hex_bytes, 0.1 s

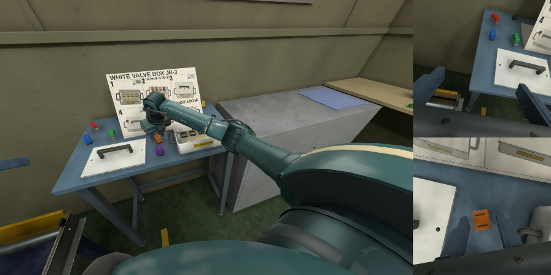R -229 400 498, -26 92 28, 72 -1 69, 40. L -495 253 197, -26 62 75, 95 1 32, 110. Base. Head -33 39. Camera 442, 0 64 77, 100 0 0

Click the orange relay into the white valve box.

7FD80C821800800800A1E800800800800800800000800800800800800
